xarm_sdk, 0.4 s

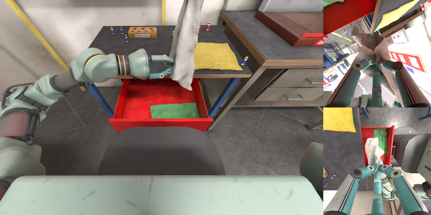R 457 -84 1145, 0 0 -100, -87 50 0, 0, tips 0 -9 148, 5 5 149, -5 5 148. L 467 -39 936, 33 -92 -21, 94 34 0, 1, tips 0 7 148, 7 -6 149, -7 -6 148. Base. Head 0 55. Camera 105 -8 1185, 56 0 -83, 0 -100 -1
right.set_servo_cartesian([457.4, -84.0, 1145.5, 179.9, -0.2, -120.0])
right.set_gripper_position(0)
right.move_thumb(0.0, -8.7, 148.4)
right.move_index(5.3, 5.1, 148.6)
right.move_middle(-5.1, 4.5, 148.0)
left.set_servo_cartesian([466.7, -39.0, 936.5, 179.6, 78.2, 109.4])
left.set_gripper_position(4)
left.move_thumb(0.0, 7.0, 148.4)
left.move_index(6.7, -5.7, 148.8)
left.move_middle(-7.2, -5.7, 148.3)
base.move(0.0, 0.0, 0.0)
head.move(-0.1, 55.1)

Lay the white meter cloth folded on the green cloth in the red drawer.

right.set_servo_cartesian([457.3, -86.3, 1139.8, 179.8, -0.2, -119.0])
right.set_gripper_position(97)
right.move_thumb(0.0, 10.7, 137.9)
right.move_index(-16.7, -9.5, 131.7)
right.move_middle(15.8, -9.2, 132.2)
left.set_servo_cartesian([463.2, -26.6, 935.5, 177.7, 75.1, 107.0])
left.set_gripper_position(105)
left.move_thumb(0.0, -13.0, 137.3)
left.move_index(-18.0, 9.9, 131.7)
left.move_middle(14.5, 8.9, 132.3)
base.move(-0.1, 0.0, 0.0)
